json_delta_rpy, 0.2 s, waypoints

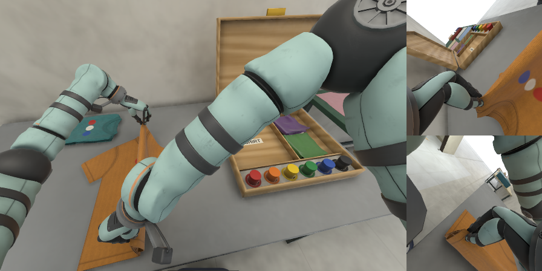R 252 164 116, 0 0 -100, -18 98 0, 0, tips 12 31 105, 17 43 106, 4 43 105. L 630 236 115, 0 0 -100, -18 98 0, 0, tips 12 -30 106, 16 -42 105, 3 -43 106. Base. Head 0 35. Camera 183 2 508, 69 0 -72, 0 -100 0

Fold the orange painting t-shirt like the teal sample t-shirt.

{"right": {"position": {"x": -3.5, "y": 16.4, "z": 16.0}, "rotation": {"roll": 0.2, "pitch": 0.0, "yaw": 0.0}, "grip": 0.01, "thumb": {"thumb_x": 2.2, "thumb_y": 13.1, "thumb_z": -4.3}, "index": {"index_x": -0.4, "index_y": -7.6, "index_z": -3.0}, "middle": {"middle_x": 0.1, "middle_y": -3.9, "middle_z": -2.1}}, "left": {"position": {"x": -2.7, "y": 15.1, "z": 16.1}, "rotation": {"roll": 0.0, "pitch": 0.1, "yaw": 0.0}, "thumb": {"thumb_x": 1.9, "thumb_y": -17.4, "thumb_z": -5.9}, "index": {"index_x": -0.1, "index_y": 10.6, "index_z": -4.1}, "middle": {"middle_x": 0.5, "middle_y": 4.8, "middle_z": -2.3}}, "base": {"forward": -0.1, "left": 0.2, "turn_left": 0.0}, "head": {"pan": 0.1, "tilt": 0.0}}
